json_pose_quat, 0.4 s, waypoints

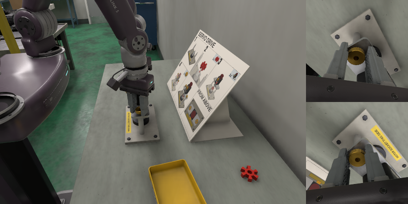R 384 -59 119, -1 0 -100, -84 55 0, 29. L 395 95 119, -1 0 -100, 72 -70 -1, 32. Base. Camera 379 -579 489, 8 83 -55, 99 -12 -4
{"right": {"position": [0.384, -0.059, 0.119], "rotation": [0.004, 0.476, -0.879, 0.000], "gripper": 0.029}, "left": {"position": [0.395, 0.095, 0.119], "rotation": [0.003, -0.921, -0.390, 0.003], "gripper": 0.032}, "base": [0.000, 0.000, 0.000]}

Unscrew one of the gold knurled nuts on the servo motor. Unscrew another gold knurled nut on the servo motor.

{"right": {"position": [0.391, -0.060, 0.120], "rotation": [0.006, 0.836, -0.549, -0.002], "gripper": 0.000}, "left": {"position": [0.391, 0.097, 0.119], "rotation": [0.003, -0.722, -0.692, -0.002], "gripper": 0.000}, "base": [0.001, 0.000, 0.000]}
